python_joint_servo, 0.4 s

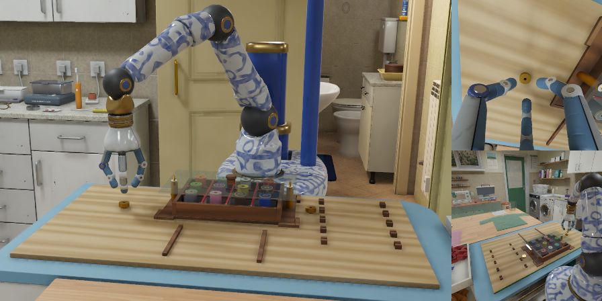R joints 33 27 -7 94 4 60 -120, 435 -296 74, -1 1 -100, 20 98 1, 39, tips 0 -28 146, 24 14 147, -24 13 146. Torso joints 478. Base. Camera 1688 158 501, -96 -15 -25, -16 99 1
arm.servo_j([0.574, 0.478, -0.130, 1.640, 0.072, 1.047, -2.091])
arm.gripper.move(0.039)
arm.move_thumb(0.000, -0.028, 0.146)
arm.move_index(0.024, 0.014, 0.147)
arm.move_middle(-0.024, 0.013, 0.146)
torso.move(0.478)
base.move(0.000, 0.000, 0.000)

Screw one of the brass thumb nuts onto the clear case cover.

arm.servo_j([0.581, 0.506, -0.125, 1.664, 0.077, 0.981, -2.099])
arm.gripper.move(0.040)
arm.move_thumb(0.000, -0.027, 0.147)
arm.move_index(0.023, 0.014, 0.147)
